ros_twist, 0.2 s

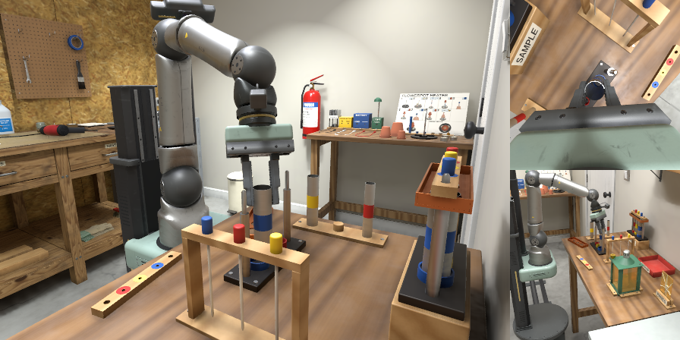R 419 -183 137, 21 -25 -95, -77 -64 0, 31. Camera 691 -622 312, -53 81 -24, 84 54 -2

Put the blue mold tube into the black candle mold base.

twist: {linear: {x: -0.034, y: -0.025, z: -0.019}, angular: {x: 0.00, y: 0.00, z: 0.00}}
gripper: {position: 0.001}
